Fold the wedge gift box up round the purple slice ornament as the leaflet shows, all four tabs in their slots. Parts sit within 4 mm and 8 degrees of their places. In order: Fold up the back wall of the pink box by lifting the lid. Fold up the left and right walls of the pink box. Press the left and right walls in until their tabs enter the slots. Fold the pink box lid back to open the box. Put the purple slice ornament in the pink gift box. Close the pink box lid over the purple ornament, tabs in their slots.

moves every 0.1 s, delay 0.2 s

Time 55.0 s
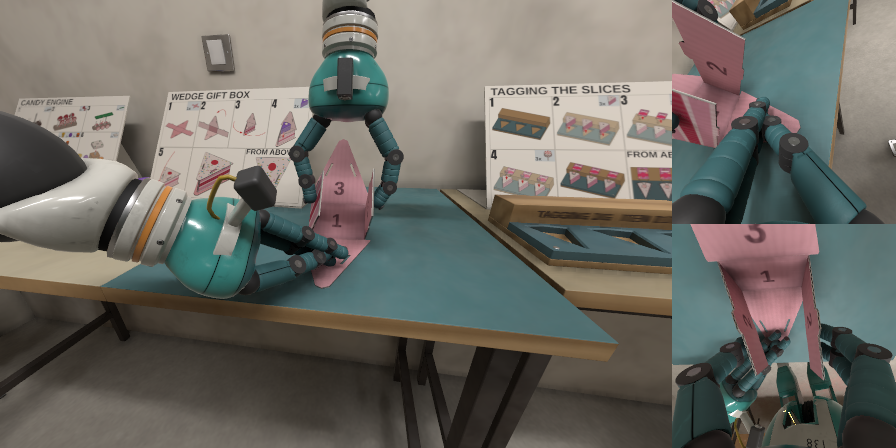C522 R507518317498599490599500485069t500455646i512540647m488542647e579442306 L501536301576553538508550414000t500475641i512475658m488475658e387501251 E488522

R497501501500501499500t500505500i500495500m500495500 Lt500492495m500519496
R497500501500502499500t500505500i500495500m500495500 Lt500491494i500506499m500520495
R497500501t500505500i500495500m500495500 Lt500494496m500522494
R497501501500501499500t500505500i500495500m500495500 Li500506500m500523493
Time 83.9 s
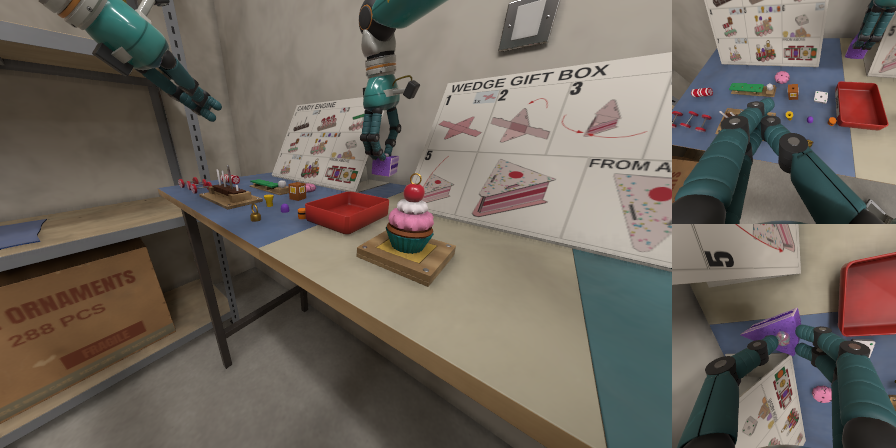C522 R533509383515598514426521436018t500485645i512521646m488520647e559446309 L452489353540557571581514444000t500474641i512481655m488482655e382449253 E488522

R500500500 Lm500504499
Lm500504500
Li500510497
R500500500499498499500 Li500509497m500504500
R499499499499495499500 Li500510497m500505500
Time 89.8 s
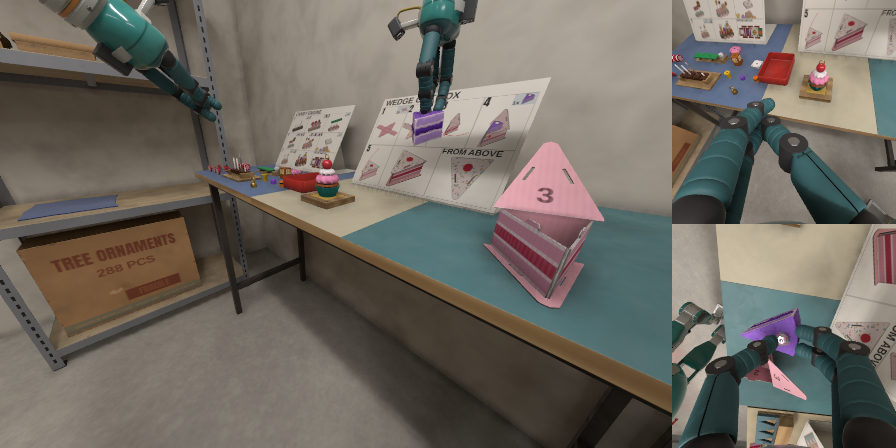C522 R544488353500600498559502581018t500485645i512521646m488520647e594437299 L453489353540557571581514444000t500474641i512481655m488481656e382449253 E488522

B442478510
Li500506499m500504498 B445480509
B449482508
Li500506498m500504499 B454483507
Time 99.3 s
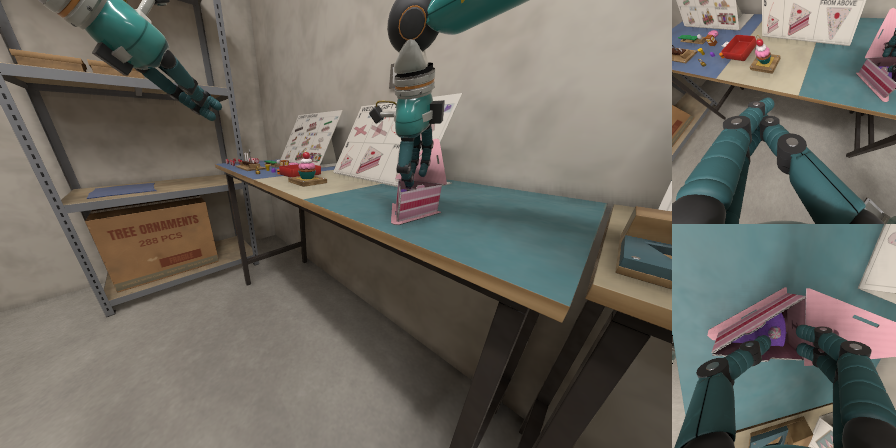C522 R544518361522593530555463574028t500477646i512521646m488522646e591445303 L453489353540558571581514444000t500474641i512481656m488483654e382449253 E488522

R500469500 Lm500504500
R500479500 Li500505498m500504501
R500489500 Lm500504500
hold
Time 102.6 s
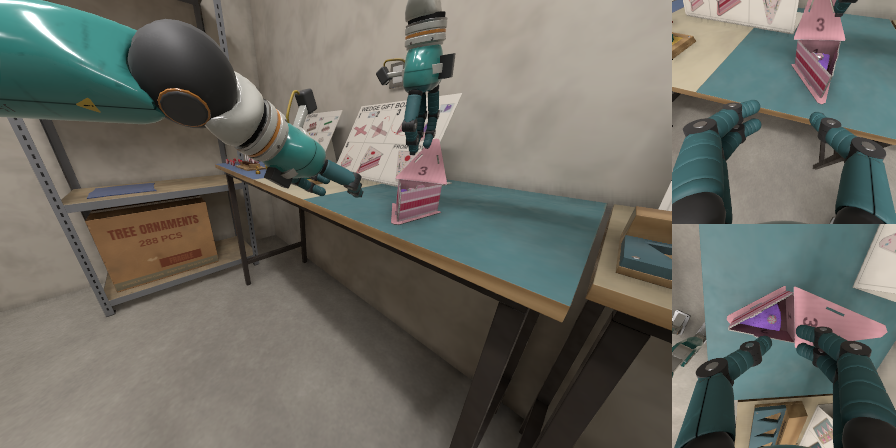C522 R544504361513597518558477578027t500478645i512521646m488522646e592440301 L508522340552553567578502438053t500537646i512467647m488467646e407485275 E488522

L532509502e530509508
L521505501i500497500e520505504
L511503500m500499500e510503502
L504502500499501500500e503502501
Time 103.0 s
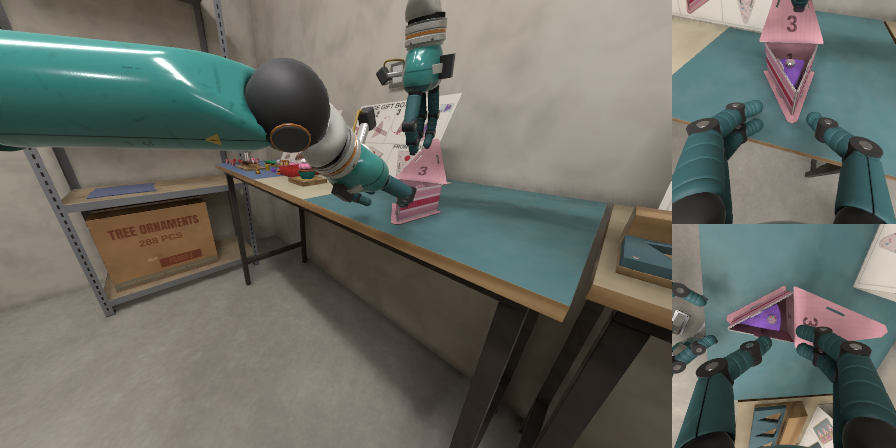C522 R544504361513597518558477578027t500478645i512521646m488522646e592440301 L526526341553553566578500437049t500534646i512469647m488468646e423490281 E488522

Le500501500
hold
Lt500499500i500501500
L501502501t500495500i500505500m500504500
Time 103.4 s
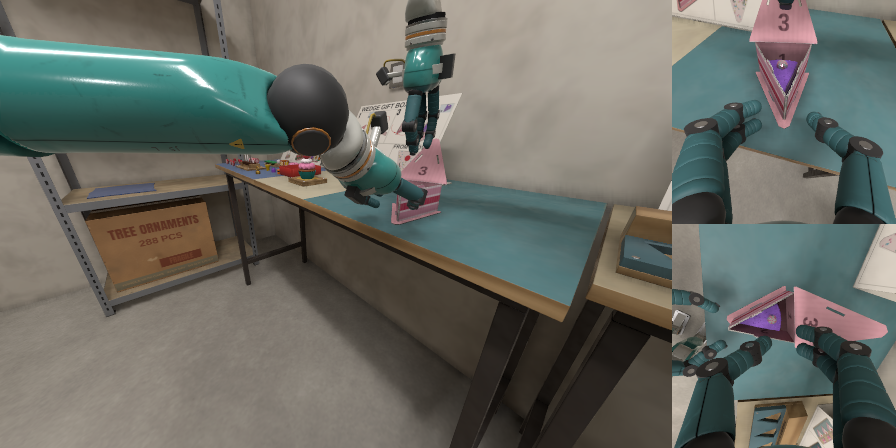C522 R544504361513597518558477578027t500478645i512521646m488522646e592440301 L529527341554553565577500436050t500534646i512467647m488467646e426491281 E488522

L502504503
L505506507t500499500i500501500m500501500
L508508511t500496499i500503500m500503500
L510508514t500499500i500501500m500499500
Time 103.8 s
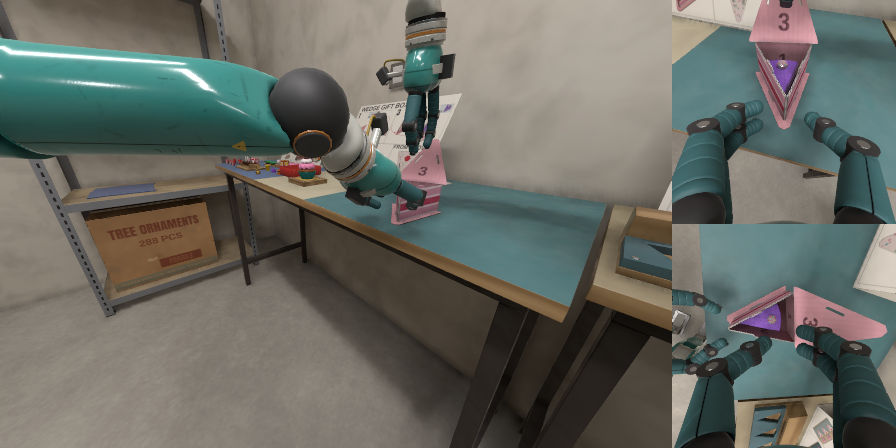C522 R544504361513597518558477578027t500478645i512521646m488522646e592440301 L530528341554553565577500436044t500531646i512471647m488469646e427491281 E488522

L511507515t500496499i500503499m500502500
L509505513t500501500i500499500
L506503509t500501500i500499500
L504501504
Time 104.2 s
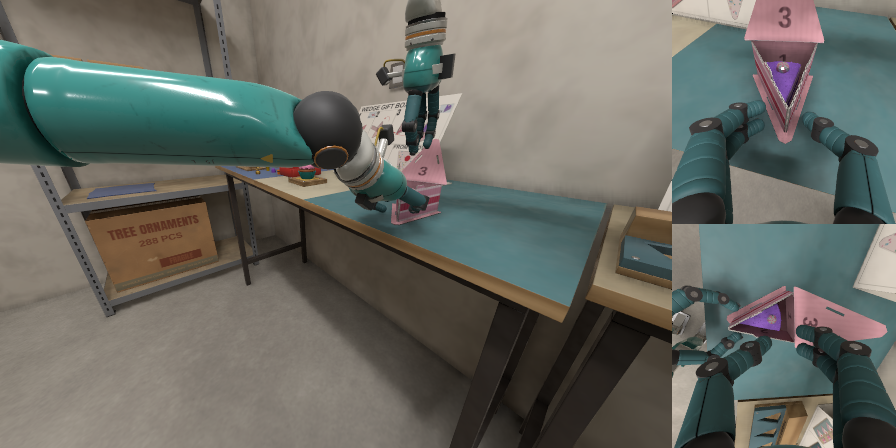C522 R544504361513597518558477578027t500478645i512521646m488522646e592440301 L534531347554553565577500436040t500529645i512472646m488470646e433492282 E488522

L501500502
hold
Li500501500
Lt500496500i500505500m500504500
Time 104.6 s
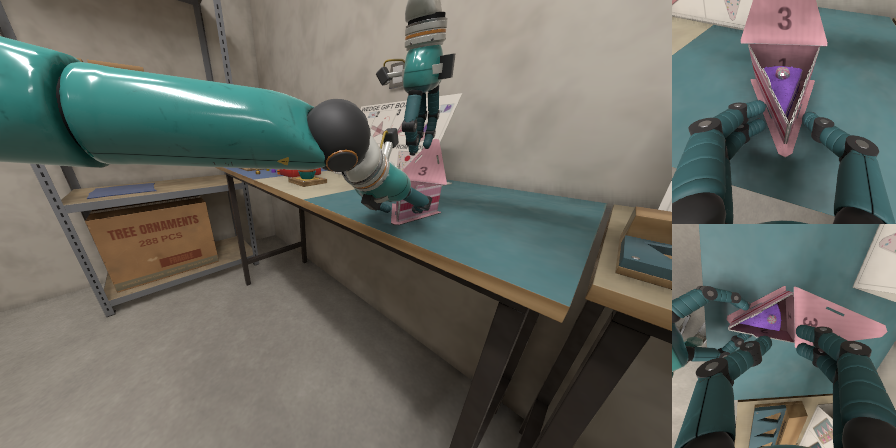C522 R544504361513597518558477578027t500478645i512521646m488522646e592440301 L536532350554553565577500436040t500529645i512472646m488472646e436492283 E488522

hold
Lt500496500i500504500m500504500
Lt500496500i500504500m500504500
Lt500496500i500504500m500504500
Lt500496500i500504500m500504500
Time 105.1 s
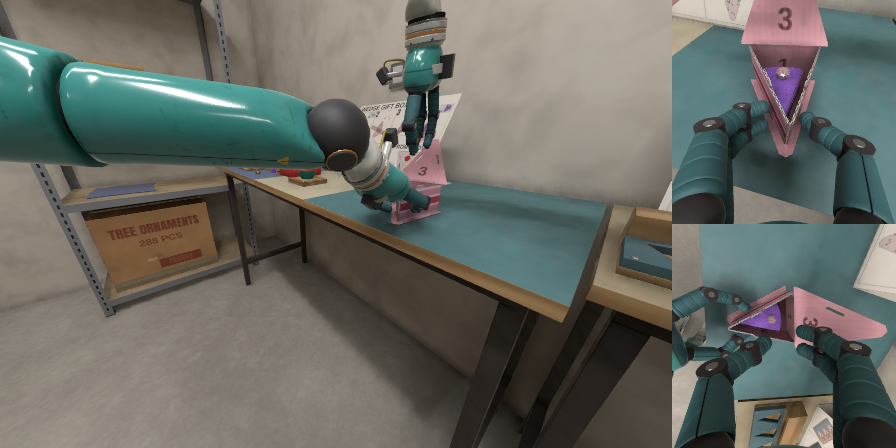C522 R544504361513597518558477578027t500478645i512521646m488522646e592440301 L536532350554553565577500436033t500526645i512476646m488475646e436492283 E488522

Lt500496500i500504500m500504500
Lt500496500i500504500m500504500
Lt500501500i500499500m500504500
Li500499500m500504500
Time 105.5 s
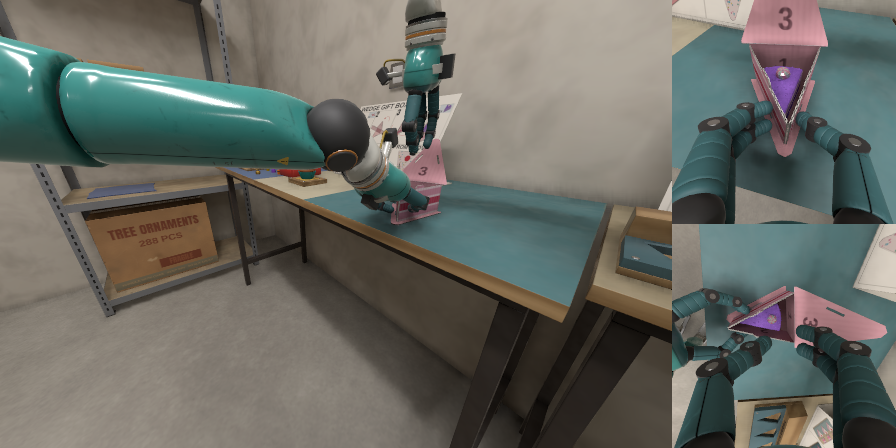C522 R544504361513597518558477578027t500478645i512521646m488522646e592440301 L536532350554553565577500436025t500521645i512480647m488480646e436492283 E488522

Lm500504500
Lm500504500
Lm500504500
Lm500504500
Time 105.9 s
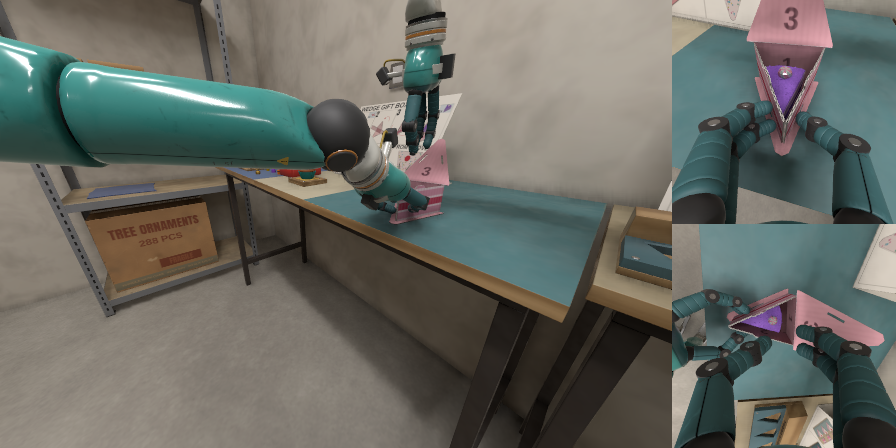C522 R544504361513597518558477578027t500478645i512521646m488522646e592440301 L536532350554553565577500436023t500522645i512479647m488484646e436492283 E488522

Lm500504500
Lt500499500i500501500m500501500
Lt500495499i500504499m500502499
Lt500496499i500503499m500501499
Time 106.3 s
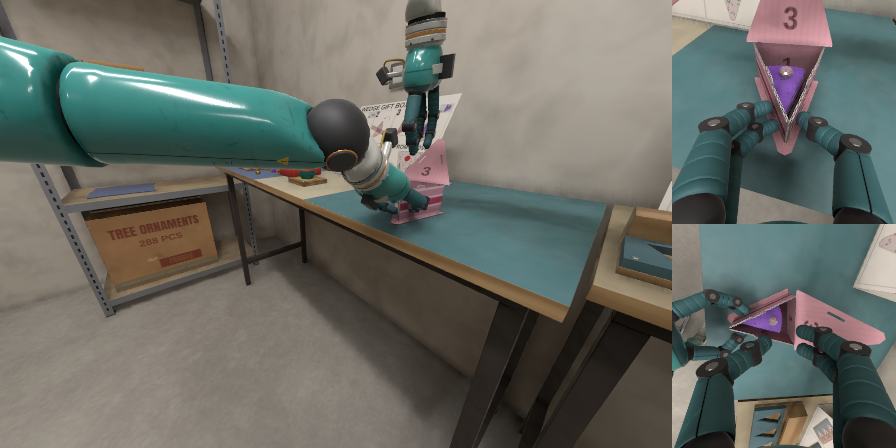C522 R544504361513597518558477578027t500478645i512521646m488522646e592440301 L536532350554553565577500436022t500523645i512479647m488488647e436492283 E488522

Li500503499m500502499
Lm500503499
hold
Lt500497499
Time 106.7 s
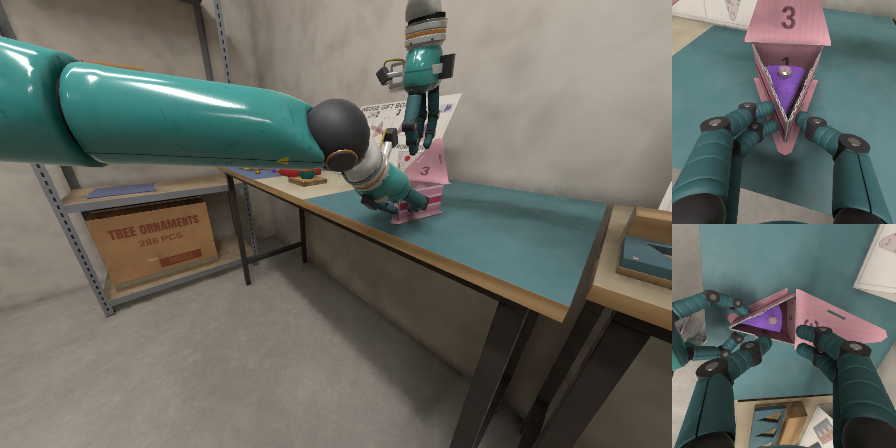C522 R544504361513597518558477578027t500478645i512521646m488522646e592440301 L536532350554553565577500436019t500521645i512482646m488488646e436492283 E488522

hold
Li500502500m500503499
Lm500504499
R500503500
R501508500500501500500 Lt500496499
R501516500500502500500 Li500502499
R502524501500503500500
R502528501500503500500 Li500503499
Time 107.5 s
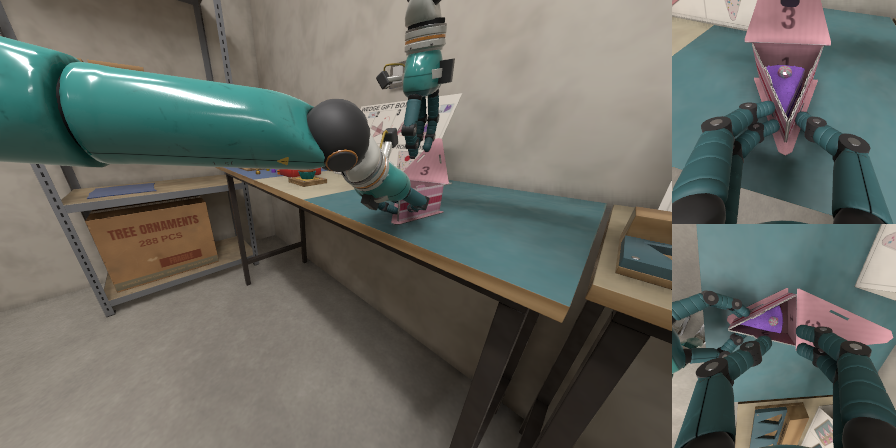C522 R545507361514597518559477578027t500478645i512521646m488522646e592441301 L536532350554553565577500436018t500521645i512482646m488488647e436492283 E488522

R501527500
R500522500
R500516500 Lt500495499
R499511500 Lm500504499
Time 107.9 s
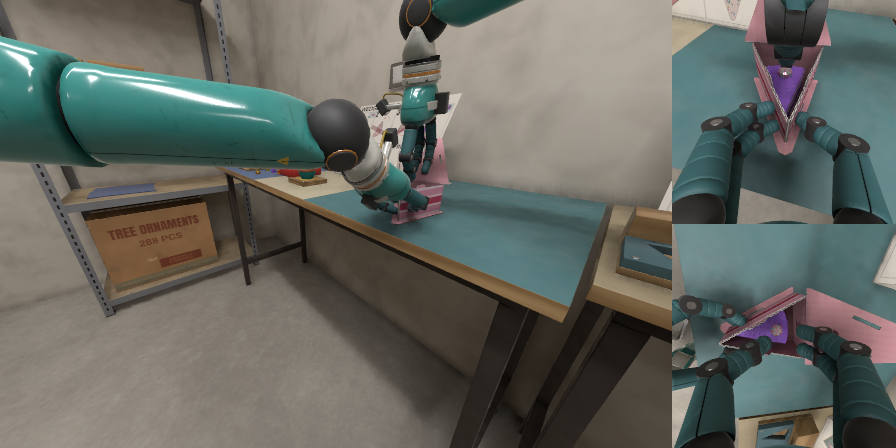C522 R545518361514597518561477576027t500478645i512521646m488522646e592445303 L536532350554553565577500436018t500521645i512483646m488488647e436492283 E488522

R500508500 Lm500505498
R501505500
R501504500 Li500503499
R502503500
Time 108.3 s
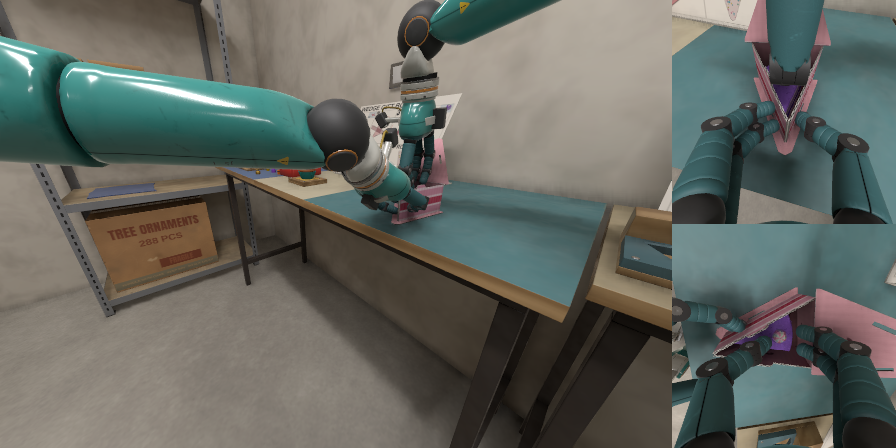C522 R545523361514597518561477576027t500478645i512521646m488522646e592448303 L536532350554553565577500436018t500520645i512483646m488488647e436492283 E488522

R504502501t500499501
R505500501
R504498500
R502495500t500499501
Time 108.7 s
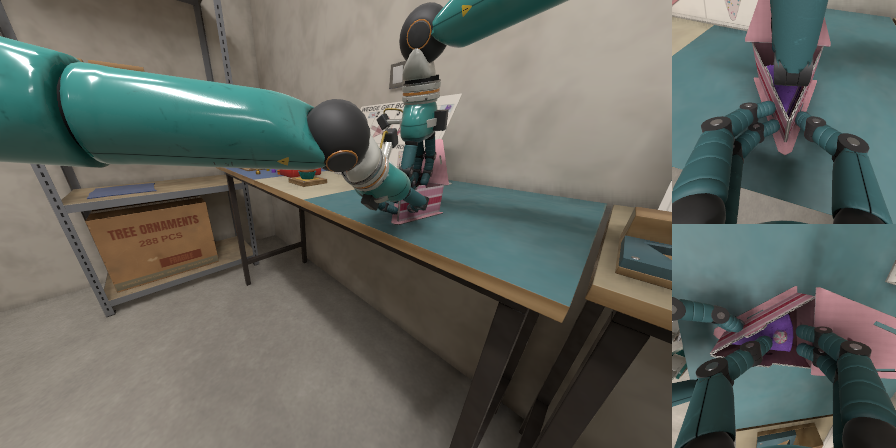C522 R546523362514597518561477576026t500478645i512521646m488522646e592448303 L536532350554553565577500436018t500521645i512483646m488489646e436492283 E488522

R500492500
R500485500
R500478500
R500472500
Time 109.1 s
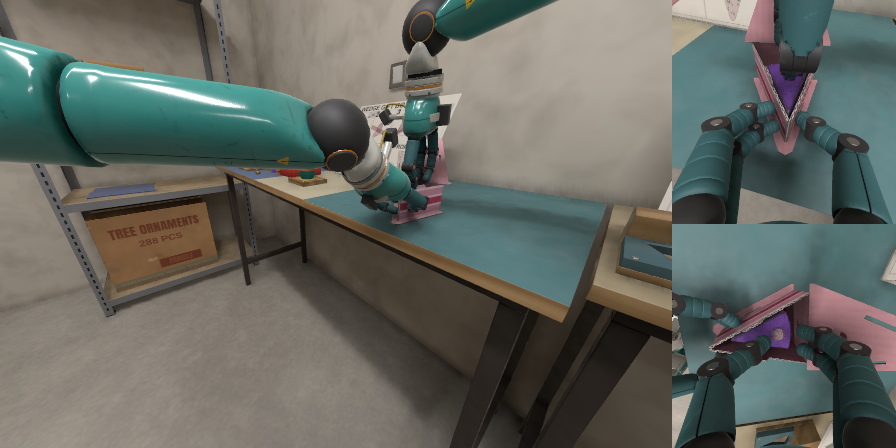C522 R547520361514597518561477576027t500477646i512521646m488522646e593447303 L536532350554553565577500436018t500521645i512483646m488489646e436492283 E488522

R500469500e499485497
R500472500e498485496
R500481500
R500491500
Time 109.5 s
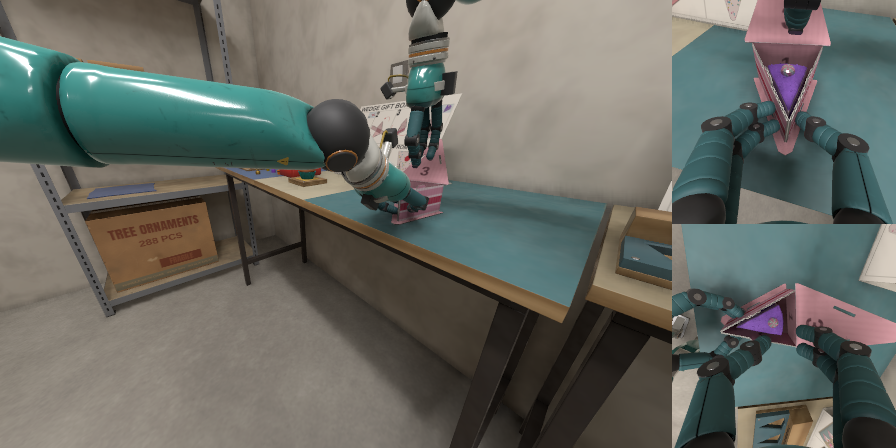C522 R547508361514597518561477576027t500477646i512521646m488522646e593443301 L536532350554553565577500436018t500521645i512483646m488489646e436492282 E488522

hold
L500500500
R500500500
hold
Rt500505500i500500501m500499501
Rt500519501i500495504m500496504
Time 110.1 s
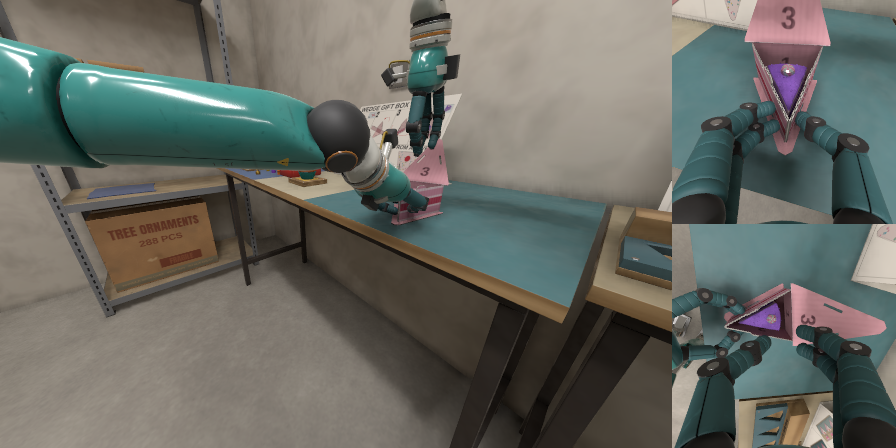C522 R547504361514597518561477576027t500477646i512521646m488522646e593440300 L536532350554553565577500436018t500521645i512483646m488489646e436492282 E488522

Rt500539497i500492508m500492507
Rt500553486i500490507m500494508
Rt500545483i500491504m500491504
Ri500494501m500493501
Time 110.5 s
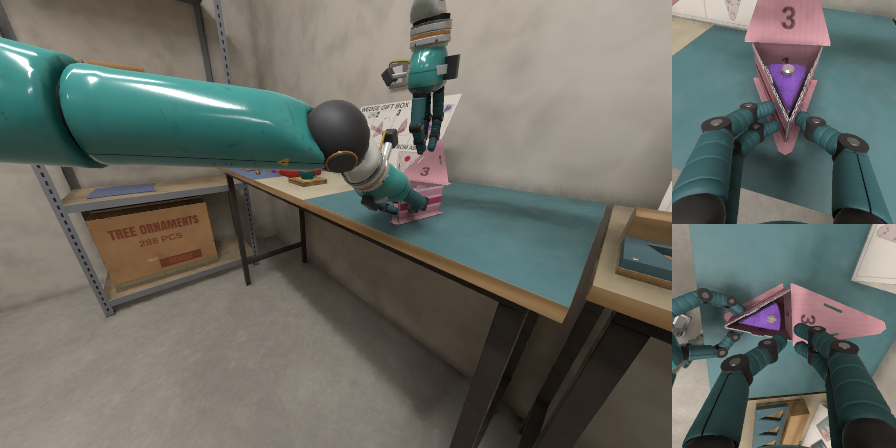C522 R547504361514597518561477576000t500503647i512518653m488519652e593440300 L536532350554553565577500436018t500521645i512483646m488489646e436492282 E488522

Rt500519487i500492500m500492500
Rt500516489i500492499
Rt500514489i500492500m500491500
R502500500500500501500t500516487m500492500
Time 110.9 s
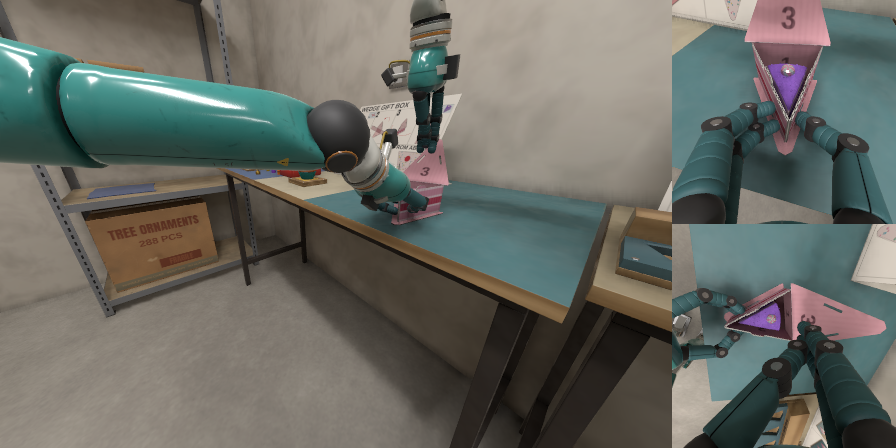C522 R547504361514597518561477576000t500522643i512524657m488524657e593440300 L536532350554553565577500436018t500521645i512483646m488489646e436492282 E488522

R505499500501500503500t500515488i500492499m500493500
R511499499502501506500t500517486i500491499
R517498499503501510500i500491499m500492499
R522497499503501514500t500518484m500493499
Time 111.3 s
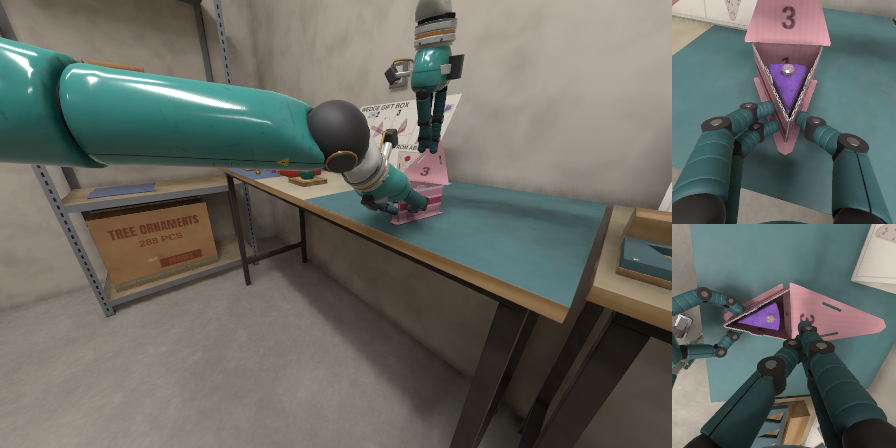C522 R548504361511598519562478575000t500520644i512524658m488524658e595440300 L536532350554553565577500436018t500521645i512483646m488489646e436492282 E488522

R527497498504501517500m500494499
R528498498505501518500t500517485m500495500
R528498499505501518500t500519483i500492499m500494500
R526500501505500518500t500517484
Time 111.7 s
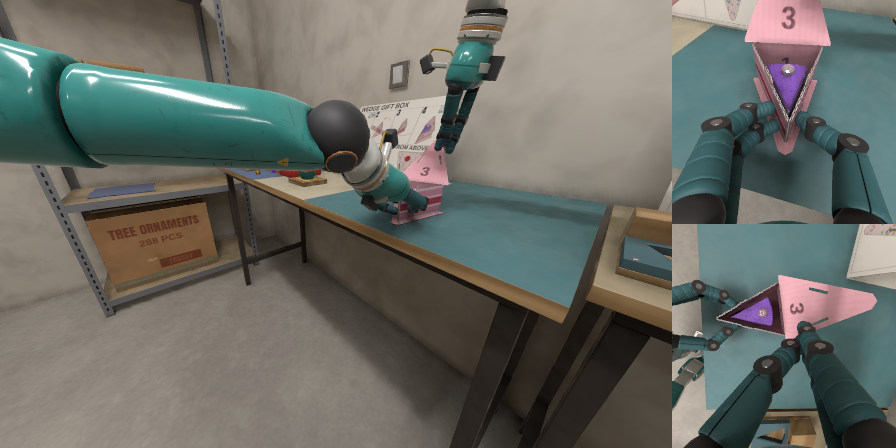C522 R558503361490596525567488573000t500520643i512524658m488524658e610442291 L536532350554553565577500436018t500521645i512483646m488489646e436492282 E488522

R525502503505500518500t500518483i500493499m500491499
R523504505505501518500t500519482m500489499 Lt500494498i500502500
R521506507505501518500m500489499
R517510510504501518500t500519482
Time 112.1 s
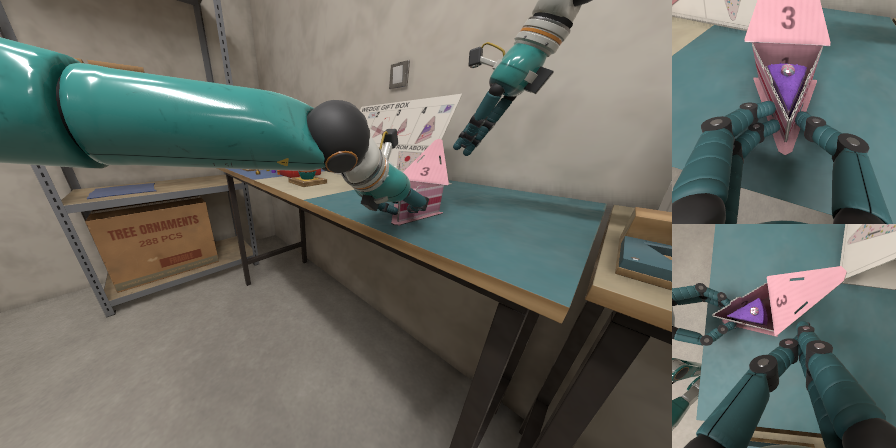C522 R568503361465588532569501572000t500519643i512523658m488523658e623445279 L536532350554553565577500436018t500521645i512483646m488489646e436492282 E488522

R514513514504501518500t500518483i500495500
R505514520505501516500t500516484m500491499
R494513526505502515500t500519482
R482505524503501511500t500518482
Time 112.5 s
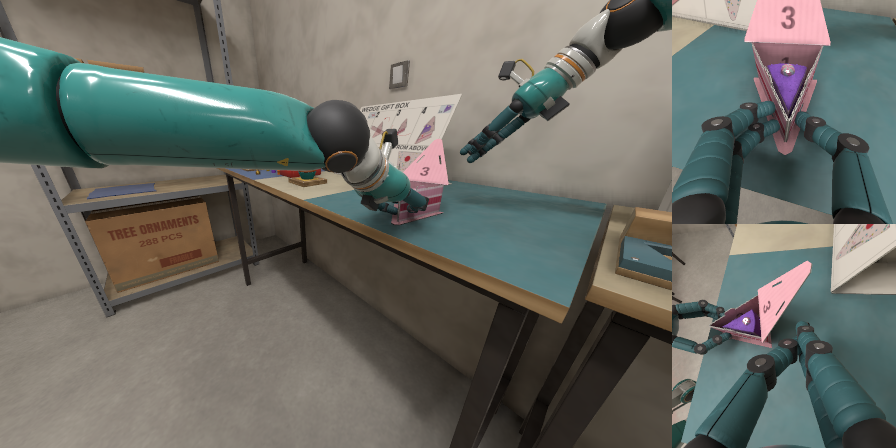C522 R575508367444574538568514571000t500518642i512522658m488522658e628449273 L536532350554553565577500436018t500520645i512483646m488489646e436492282 E488522

R472494515t500519482i500496500m500492499e489502515
R470483500501500501500t500518483e494490505 Le500499500
R473477487t500518482
R476476481t500517483i500496500m500492499
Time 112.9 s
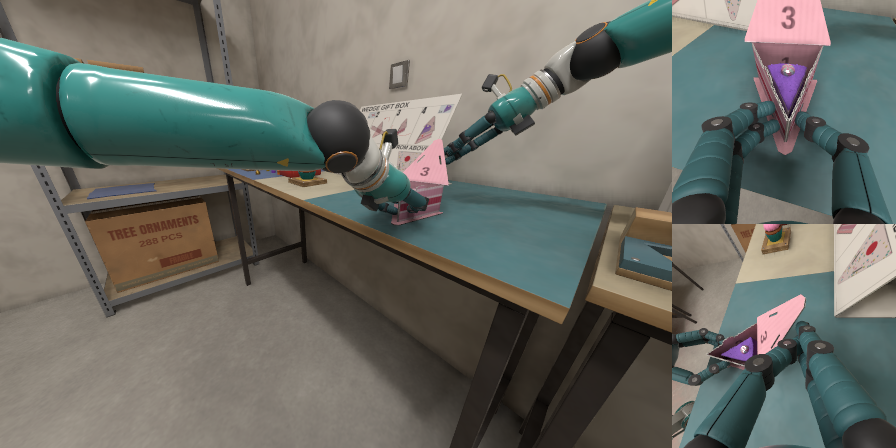C522 R566508375436564542567520572000t500519641i512522658m488522658e624455280 L536532349554553565577500436018t500520645i512483646m488489646e436492282 E488522

R474474483t500518482i500497500
R472481482t500517483
R472491477t500518482i500496500m500493499
R475503473t500517483
